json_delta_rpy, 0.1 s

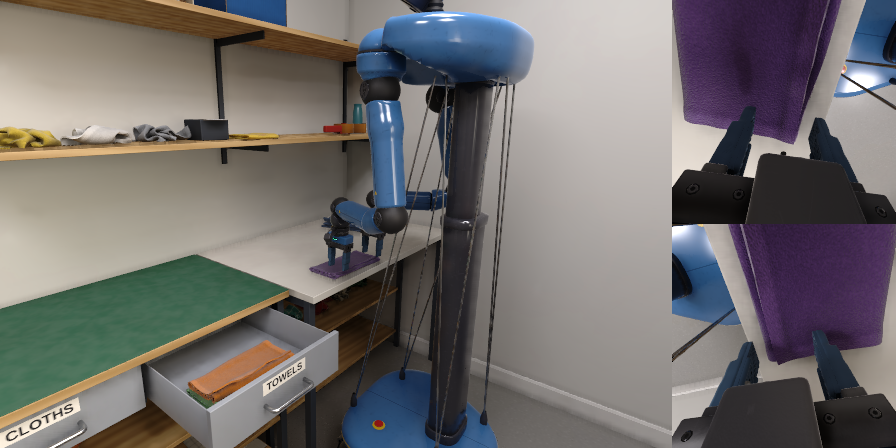R 293 -104 847, 5 -1 -100, 100 -6 5, 58. L 306 108 848, 5 -1 -100, -100 5 -5, 57. Base. Camera -557 1258 1383, 59 -77 -25, -79 -61 1

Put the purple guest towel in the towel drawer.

{"right": {"position": {"x": 0.4, "y": -0.8, "z": -2.8}, "rotation": {"roll": -0.2, "pitch": -1.1, "yaw": -0.3}, "grip": 0.60}, "left": {"position": {"x": 1.0, "y": 0.6, "z": -3.4}, "rotation": {"roll": 0.1, "pitch": -1.2, "yaw": -0.3}}}
